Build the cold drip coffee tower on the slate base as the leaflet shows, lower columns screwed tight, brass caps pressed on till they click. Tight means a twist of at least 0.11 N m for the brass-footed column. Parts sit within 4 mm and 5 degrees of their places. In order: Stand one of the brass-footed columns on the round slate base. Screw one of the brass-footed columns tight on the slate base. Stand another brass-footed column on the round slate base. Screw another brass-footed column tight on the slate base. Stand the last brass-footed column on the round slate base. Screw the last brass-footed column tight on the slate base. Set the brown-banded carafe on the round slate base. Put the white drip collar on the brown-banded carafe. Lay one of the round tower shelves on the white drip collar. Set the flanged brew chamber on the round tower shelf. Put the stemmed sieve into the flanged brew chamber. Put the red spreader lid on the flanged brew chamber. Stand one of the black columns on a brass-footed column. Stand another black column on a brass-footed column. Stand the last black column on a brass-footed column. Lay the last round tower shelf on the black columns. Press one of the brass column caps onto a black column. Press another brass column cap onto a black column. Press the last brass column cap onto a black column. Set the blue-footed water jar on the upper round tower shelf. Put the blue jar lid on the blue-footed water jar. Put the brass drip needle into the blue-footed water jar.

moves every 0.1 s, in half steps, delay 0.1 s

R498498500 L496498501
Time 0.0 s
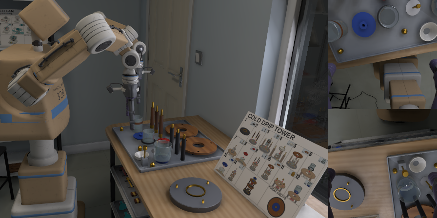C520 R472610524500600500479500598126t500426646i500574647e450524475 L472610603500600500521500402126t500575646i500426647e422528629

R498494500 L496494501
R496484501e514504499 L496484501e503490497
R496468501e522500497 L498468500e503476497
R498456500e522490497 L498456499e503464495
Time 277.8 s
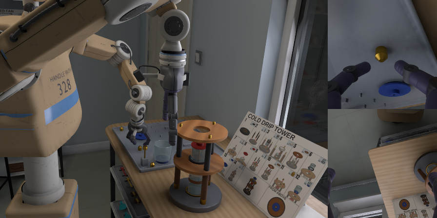C520 R507571417500600500490500600126t500426646i500574647e483496369 L479665583507591542401500517032t500525646i500476646e453557578

L498508499t500495500
Lt500495500i500504500
Lt500496500i500504500
Lt500495500i500504500
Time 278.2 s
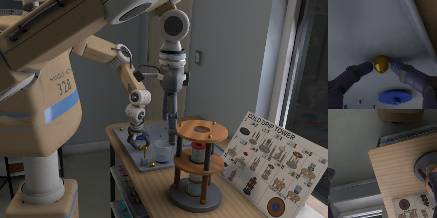C520 R506571417500600500490500600126t500426646i500574647e483496369 L478668583507591542401500517022t500519646i500480646e453558577

Lt500496500i500504500
L499492496t500499500i500501500
L501468496t500491496i500515494
L504442491500504500500t500481490i500529485
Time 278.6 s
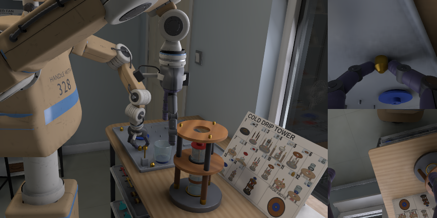C520 R506571417500600500490500600126t500426646i500574647e483496369 L478667582507591541401500517017t500516646i500482647e452557578

R497498497 L517422477500512500500t500474485i500537477
L534412459500520500500t500475486i500536478
L550414443502528500500i500536479
L557426435502534501500t500476487
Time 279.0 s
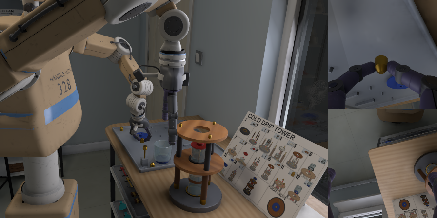C520 R506571417500600500490500600126t500426646i500574647e483496369 L482654578511591540403501525013t500513645i500484645e452551580

L562428430500536502500
L560430432500534500500e542460468
L560428432500534500500e541456466
L558428433502536500500e544442459
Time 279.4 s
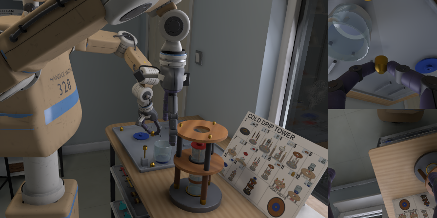C520 R507571417500600500490500600126t500426646i500574647e483496369 L495639565520591537412501547013t500513645i500484645e459543576

L560428431500536500500
L562428430500536500500
L558430433500534502500e529444456
L560428432500534500500e526440455
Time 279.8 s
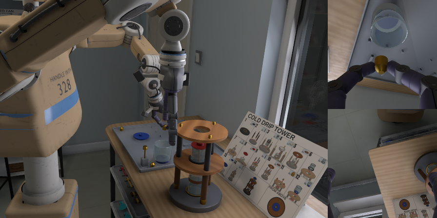C520 R507571417500600500490500600126t500426646i500574647e483496369 L508625551529591530427501568013t500513645i500484645e467533569

L560428432500536500500e519452460
L558430433500536500500e516464463
L561430434500536500500e514462462
L561430434500534498500
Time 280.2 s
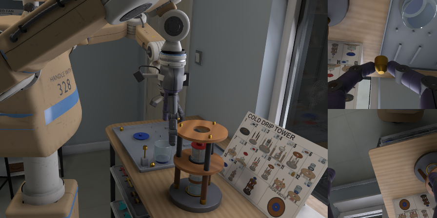C520 R507571416500600500490500600126t500426646i500574647e483496369 L521611537535591523447500584013t500513645i500484645e471522560

L560432432500536498500
L562438430500536498500
L564446430500538500500
L564454430500538500500
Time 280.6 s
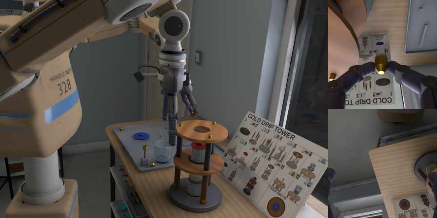C520 R507571416500600500490500600126t500426646i500574647e483496369 L536596521541591511473500596013t500513645i500484645e474514549

L559464435500536498500
L552476443500530498500
L534502461500522498500
L518524479500512498500
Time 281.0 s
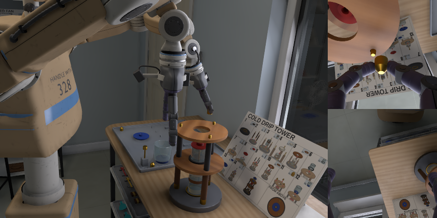C520 R507571416500600500490500600126t500426646i500574647e483496369 L548591510542591503494500600013t500513645i500484645e477513540

L503522495
hold
L496498501
hold
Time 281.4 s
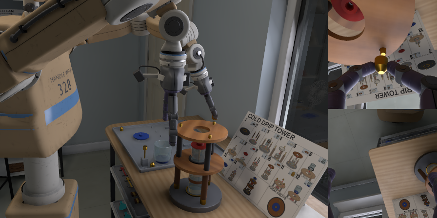C520 R507571416500600500490500600126t500426646i500574647e483496369 L550594507542591500499500600013t500513645i500484645e478516538

hold
hold
hold
L495498503
hold
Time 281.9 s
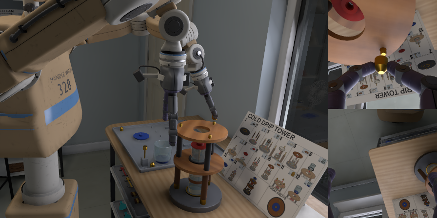C520 R507571416500600500490500600126t500426646i500574647e483496369 L550595507542591500499500600013t500513645i500484645e478516538

hold
hold
L496500501
L497504503498500500500
L497508505
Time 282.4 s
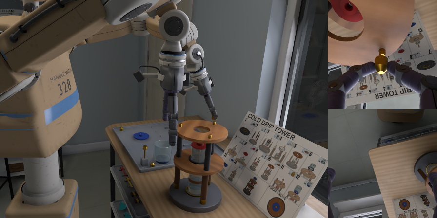C520 R507571416500600500490500600126t500426646i500574647e483496369 L550595507542591500499500600013t500513645i500484645e478516538

L497508505498500500500
L497508503
L497508503
L496508501
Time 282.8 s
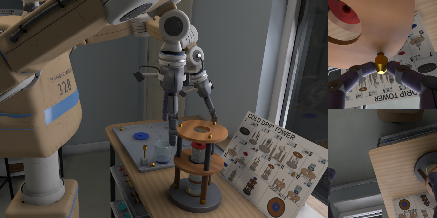C520 R507571416500600500490500600126t500426646i500574647e483496369 L550598508542591499499501600013t500513645i500484645e479518539

L496508501
L496508499
L496508501
L496508501
